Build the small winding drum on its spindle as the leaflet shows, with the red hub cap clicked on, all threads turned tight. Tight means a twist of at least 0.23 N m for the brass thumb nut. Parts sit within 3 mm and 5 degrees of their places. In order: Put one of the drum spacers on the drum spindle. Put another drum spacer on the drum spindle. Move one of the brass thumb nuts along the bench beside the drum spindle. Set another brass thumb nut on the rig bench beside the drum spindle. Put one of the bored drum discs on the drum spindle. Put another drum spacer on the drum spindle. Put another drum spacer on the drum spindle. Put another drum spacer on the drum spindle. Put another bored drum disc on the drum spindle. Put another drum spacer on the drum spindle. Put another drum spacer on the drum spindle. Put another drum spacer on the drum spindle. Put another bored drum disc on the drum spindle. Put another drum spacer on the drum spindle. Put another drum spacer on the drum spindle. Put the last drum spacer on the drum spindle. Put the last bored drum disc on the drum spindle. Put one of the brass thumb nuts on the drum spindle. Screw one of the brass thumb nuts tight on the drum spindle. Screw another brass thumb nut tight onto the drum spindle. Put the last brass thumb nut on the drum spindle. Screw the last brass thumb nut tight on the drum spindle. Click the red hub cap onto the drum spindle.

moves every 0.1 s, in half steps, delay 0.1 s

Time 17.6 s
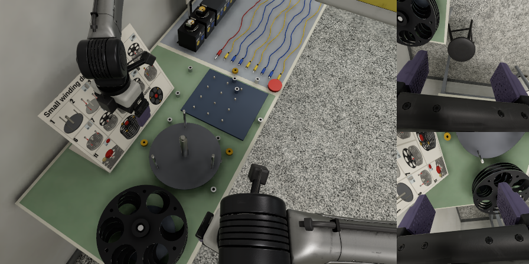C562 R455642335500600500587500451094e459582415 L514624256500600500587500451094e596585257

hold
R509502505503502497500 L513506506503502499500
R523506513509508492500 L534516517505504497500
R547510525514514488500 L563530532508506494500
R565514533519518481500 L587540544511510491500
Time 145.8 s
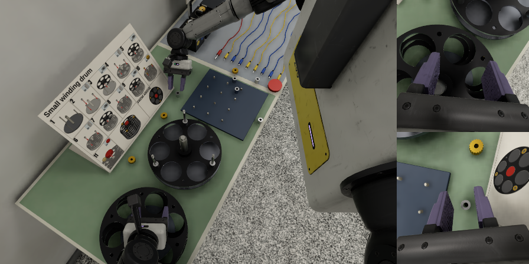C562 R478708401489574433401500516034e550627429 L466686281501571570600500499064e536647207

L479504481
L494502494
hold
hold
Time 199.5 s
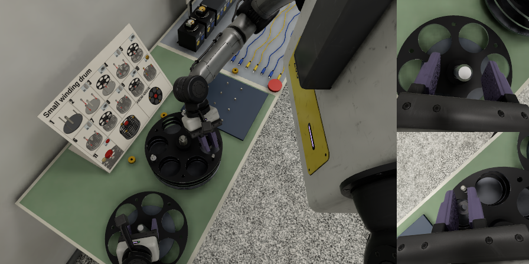C562 R508680326532574441412500452017e544636419 L459697275489571570599500516063e535647206

hold
hold
hold
hold
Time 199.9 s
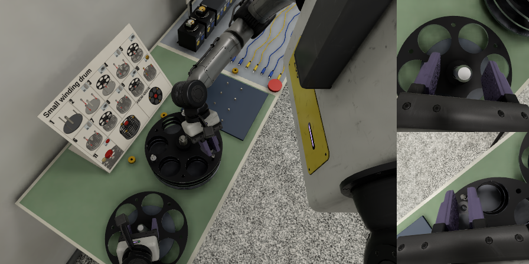C562 R509680324534574442414499449017e541638416 L459697275489570570599500516063e535647206

R507502490
R516504482
R516508482
R509512490
R501518496
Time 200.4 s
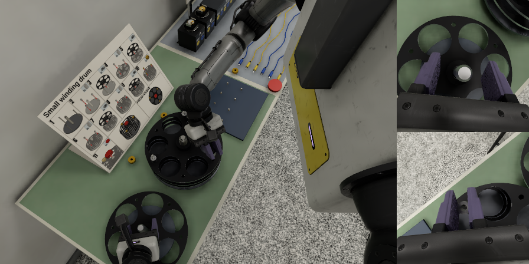C562 R511681321534574442414500449017e542639415 L459697275489571570599500516063e535647206

R501522498
R500532500
R499538502
R500536500
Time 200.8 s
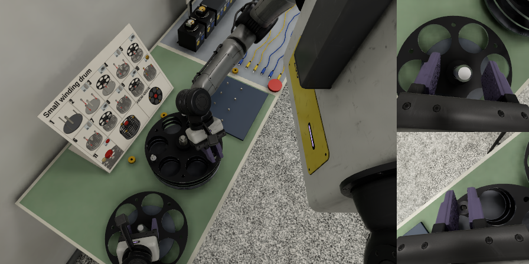C562 R512685321534574442414500449017e543640413 L459697275489571570599500516063e535647206

R500528500500500500510
hold
hold
R500502500
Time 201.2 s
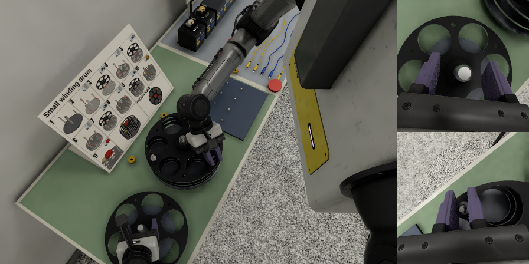C562 R512691321534574442414500449017e544641412 L459697275489571570599500516063e535647206

hold
hold
hold
hold
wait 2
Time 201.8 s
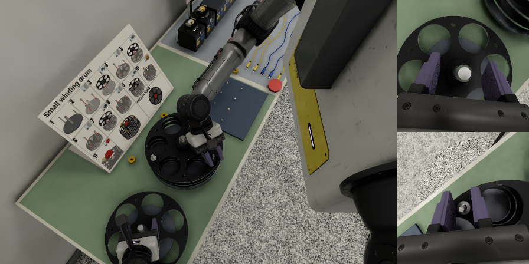C562 R511691321534574442414500449026e544641412 L459697275489570570599500516063e535647206

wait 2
R493478515 L498516499500490500500
R487458536502502501515 L498534499497482501500
R489454574502506501500 L499548502497482501500
R503468604500510500500 L499550502499486502500
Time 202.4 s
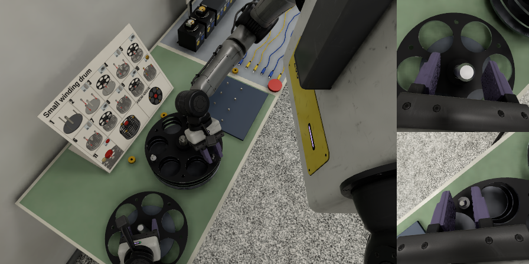C562 R510687324534574442414500449027e543639415 L459701275484571569598500522063e537648207

R521490622498514499500 L500544500500492500500
R534510628500518500500 L502534501500496500460
R537524629500518500500 L500518500500498500460
R535528628501518498500 L500506500500500500460
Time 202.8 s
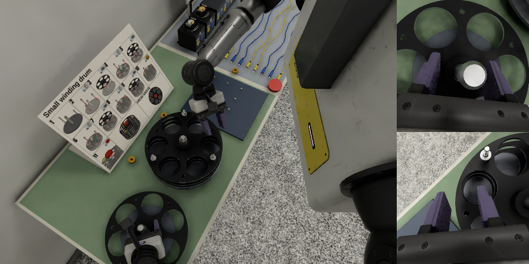C562 R513684347528575440410499457042e552624433 L459709275480571567596500529063e538649211

R534532626500518500500
R536536626500518500500 L499498497500500500460
R536538626500518500500 L500500500500500500460e495496494
R536538626500518500500 L500500500500500500490
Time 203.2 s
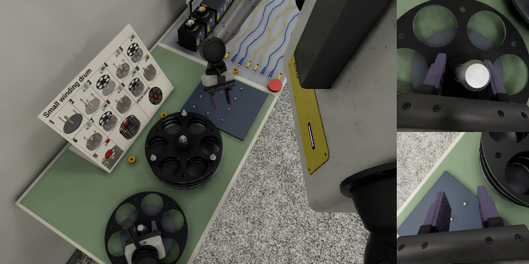C562 R521690373520574436405500469042e560606445 L459710275479571568596500529048e538650211

R536538626500518500500 L500500500500500500490
R537538625500518500500 L500500500500500500490
R535538624500520500500
R535538624503518499500
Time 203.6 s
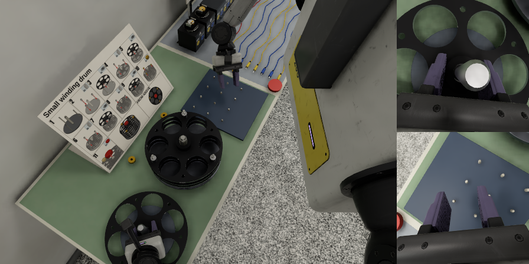C562 R527697396513574434402500480042e565596448 L459710275479571568596500529048e538649211

R533538621503518499500
R532536613500516500500
R526528586500512500500
R518520558500508500500
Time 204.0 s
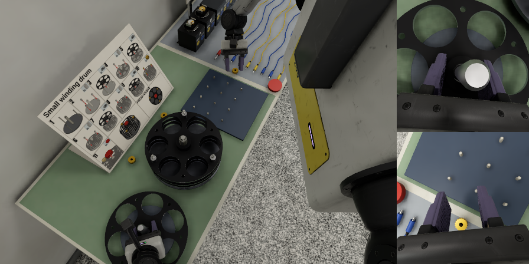C562 R535705424504574433400500495042e570598447 L459710275480571568596500529048e538649211

R508510530
hold
hold
hold
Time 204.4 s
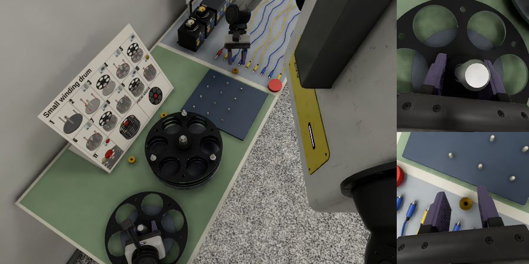C562 R538708432501574433400500498042e572601445 L459710275480571568596500529048e538649211

L500476500
L500450500
L498426499
L499414497
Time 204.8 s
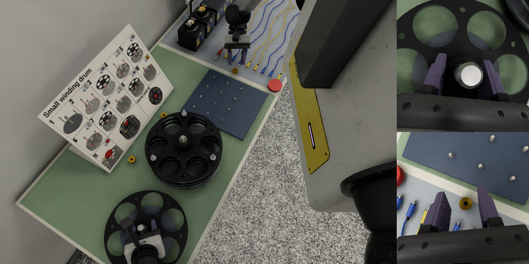C562 R538708432501574433400500498042e571601445 L459706275480571567596500529048e538649209

L498408499
L499408502
L503404511500502500500
L511402526500504500500
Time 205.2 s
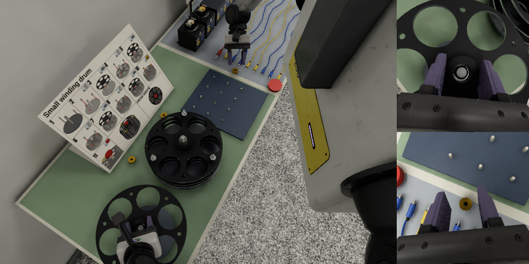C562 R538708432501574433400500498042e571601445 L459688275480571567596500529048e539646204

L527430563502512501500
L542466599502518501500
L551490619502520501500
L550496620500520500500e484522564
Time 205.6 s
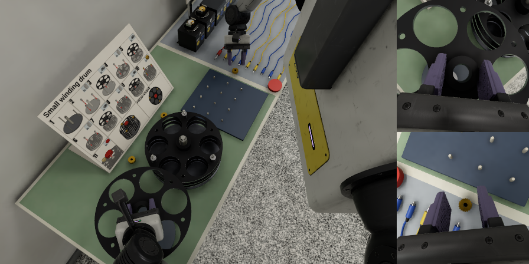C562 R537708431501574433400500498042e571601445 L464674286484571568598501522048e537647206

L552498617500520500500e483520568
L552496617501522498500e484520572
L553496619503522499500e486518579
L552496617500520500500e485514581
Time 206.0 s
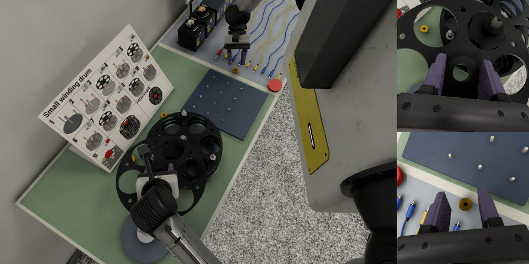C562 R537708431501574433400500498042e571601445 L475674311495571570600500508048e534652220

L548496609500518500500e488510578
L543498597500518500500e488506572
L530504570502514501500e492502552
L517510541e497502530
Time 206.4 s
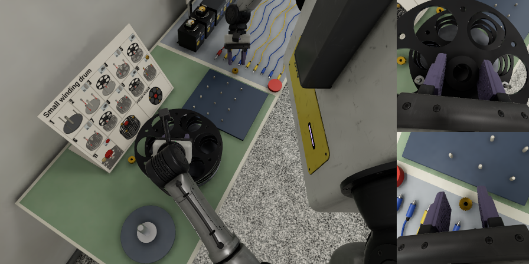C562 R538708432501574433400500498042e571601445 L485674333504571570600500494048e531654237

L508508515500502500500
hold
hold
hold
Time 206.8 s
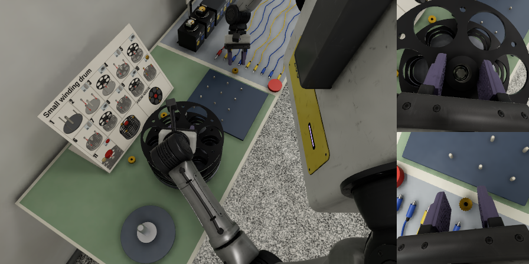C562 R538708431501574433400500498042e571601445 L487675339506571570600500490048e531654241

hold
hold
L501510498
L503518497502500501500
L503524497
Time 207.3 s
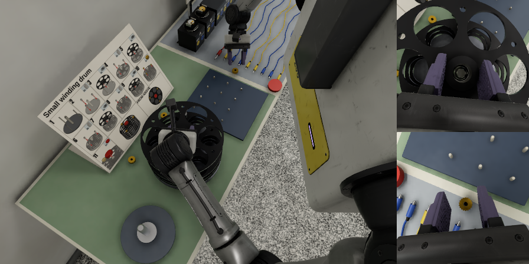C562 R537708432501574433400500498042e571601445 L487676339506571570600500490048e531654241

L501522498
L498524499
L500524500
L500524500
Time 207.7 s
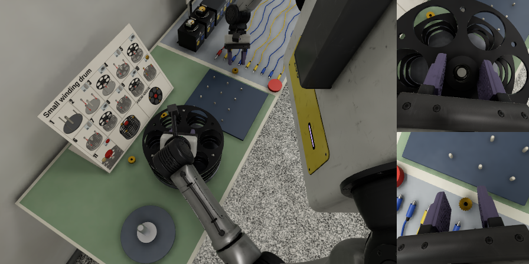C562 R537708432501574433400500498042e571601445 L488681338506571571600501490048e533655240

L500522500500500500515
L500514500
hold
hold
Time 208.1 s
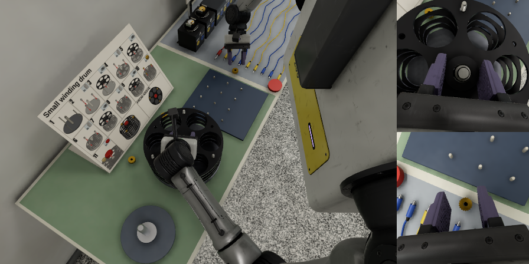C562 R537708432501574433400500498042e571601445 L488685339506570571600501490048e533655240

hold
hold
hold
hold
R503524499 L499482483
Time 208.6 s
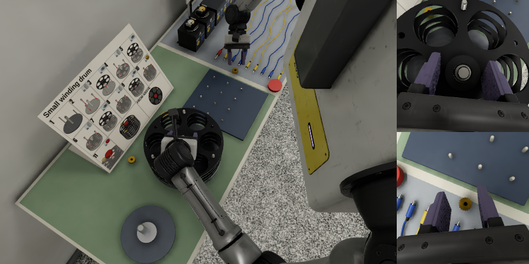C562 R537708432501574433400500498042e571601445 L488685338506571571600501490062e533655240

R504546499500502500500 L495460461
R504556495 L485448428496502501500
R501548496500500500460 L472454403489502501500e475484427
R498528499500500500460 L455478390480504502500
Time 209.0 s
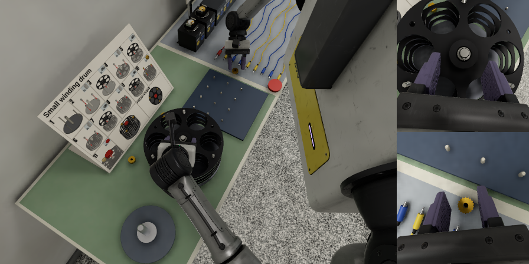C562 R538716431501574433400500499042e571609441 L486678328507572569599501490063e533654234

R498512499500500500460 L443504380476504503500
L440520377474506504500
R502500501500500500463 L440522377472506504500
L438522376472506504500
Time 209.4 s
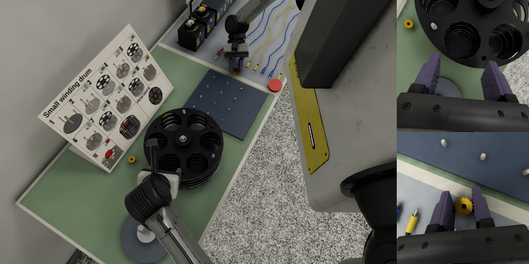C562 R538719431501574433400500499025e570613438 L475678304507583556599501486063e526649219

L439522378472504502500
L443520382472504502500e467462444
L447518389474506502500e470462449
L458514414480504504500e478472464
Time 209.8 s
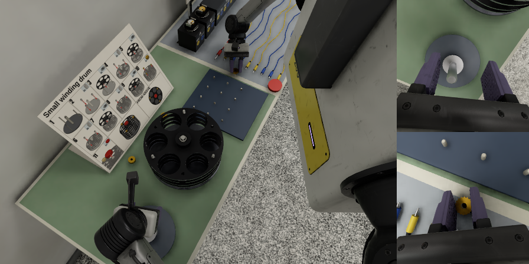C562 R538719431501574433400500499023e570613438 L463682279507592538599500483063e519642206

L472512443487502502500
L487506473
L495502490
hold
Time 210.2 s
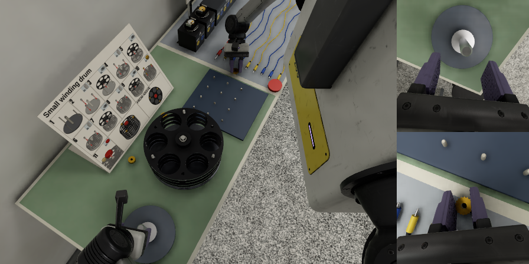C562 R538719431501574433400500499023e570613438 L457684269506595531598500481063e516638201

hold
R498472499
R490444491500498500500
R468430463502490501500
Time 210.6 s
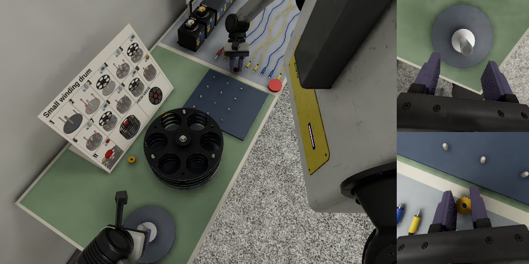C562 R538715431501574433400500499023e571612439 L457684268506595531598500481063e516638201

R441436427500482500500
R424444401498478499500
R419450395498478499500
R419452395498478499500
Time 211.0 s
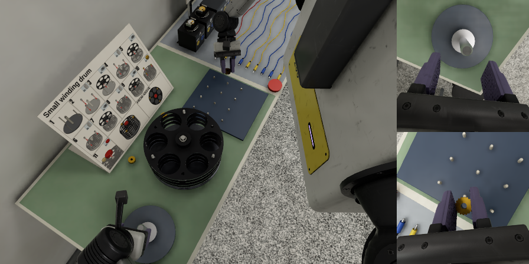C562 R526703416509574434401500487023e567600446 L457684269506595531598500481063e516638201

R417452397500476500500
R417454397500476500500
R418454395499476502500
R419454395498478499500
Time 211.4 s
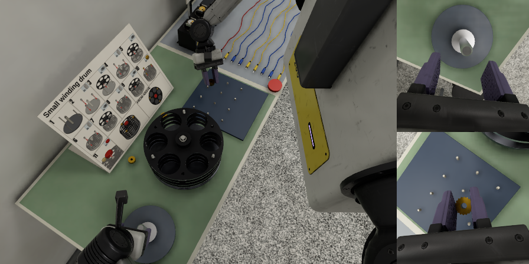C562 R509693395520575436404501470023e558603446 L457684269506595531598500481063e516638201

R419454397498478499500
R420454402500478500500
R426458408500478500500
R442466425500482500500
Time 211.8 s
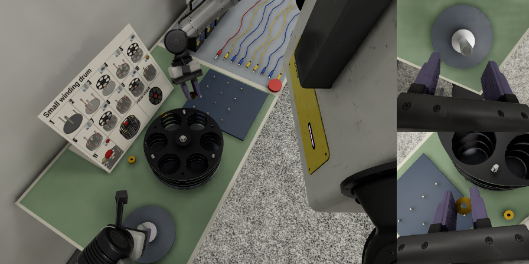C562 R493684374530574440410500456023e546614439 L457684269506595531598500481063e516638201

R460476448498488499500
R481488475
hold
R500500500499500502500
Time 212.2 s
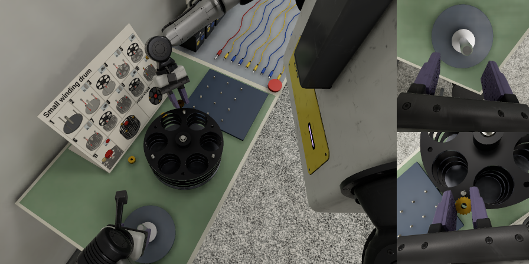C562 R486680365535574442414501449023e536621433 L457684269506595531598500481063e516638201

hold
R503500499
R510502488
R515502478
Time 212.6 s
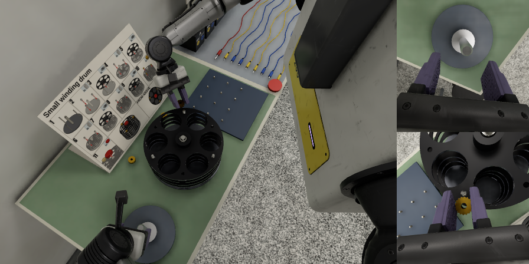C562 R486680365534574442414500449023e536621433 L457684269506595531598500481063e516638201

R515508478
R509512486
R504516495
R503520497501500498510
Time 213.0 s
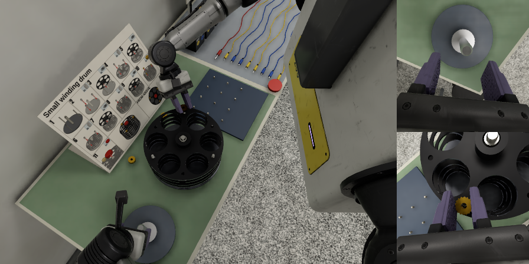C562 R488681361534574442414500449023e537623432 L457684269506595531598500481063e516638201

R503520497502500501508
R503520497
hold
hold
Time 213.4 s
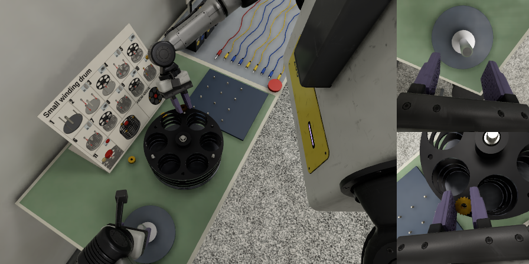C562 R488681361534574442414500449023e537623432 L457685269506595531598500481063e516638201

hold
hold
hold
hold
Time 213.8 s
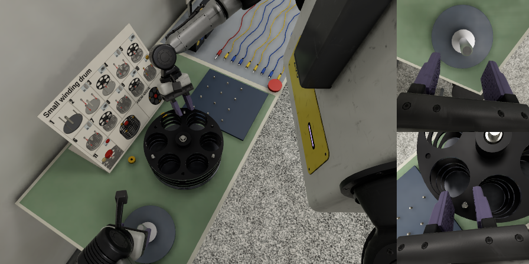C562 R489684361534574442414500449031e537624431 L457684269506595531598500481063e516638201

hold
hold
hold
hold
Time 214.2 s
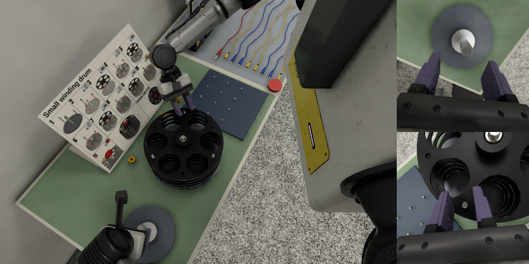C562 R489684361534574442414500449031e537624431 L457684269506595531598500481063e516638201

hold
R501506503517476512500
R503512503532452525500
R499512502537440535500
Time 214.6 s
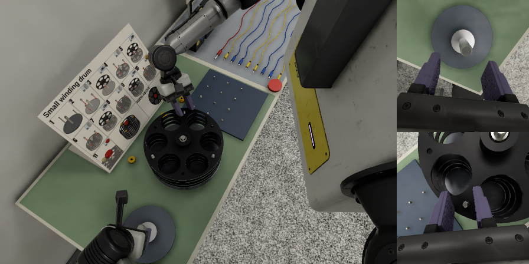C562 R489685361536580452420500440031e536624431 L458684269506595531598500481063e516638201

R499510504534438538500
R498508508531438541500
R496508507528440544500
R494508506521440548500
